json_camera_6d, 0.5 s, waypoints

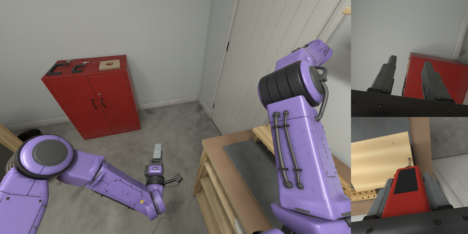R 472 -61 621, 2 72 69, -27 -66 70, 46. L -74 146 618, 0 -70 72, 0 72 70, 44. Base. Head -15 43. Camera 656, 0 -73 -68
{"right": {"position": [0.472, -0.061, 0.621], "rotation": [-0.962, 0.203, -0.183, -0.272, -0.662, 0.698], "gripper": 0.046}, "left": {"position": [-0.074, 0.146, 0.618], "rotation": [1.000, -0.001, 0.004, -0.002, 0.716, 0.698], "gripper": 0.044}, "base": [0.000, 0.000, 0.000], "head": [-0.270, 0.750]}

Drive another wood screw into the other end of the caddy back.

{"right": {"position": [0.474, -0.050, 0.633], "rotation": [-0.965, 0.182, -0.188, -0.261, -0.655, 0.709], "gripper": 0.036}, "left": {"position": [-0.072, 0.145, 0.621], "rotation": [1.000, 0.001, 0.005, -0.004, 0.718, 0.696], "gripper": 0.044}, "base": [0.000, 0.000, 0.000], "head": [-0.270, 0.750]}
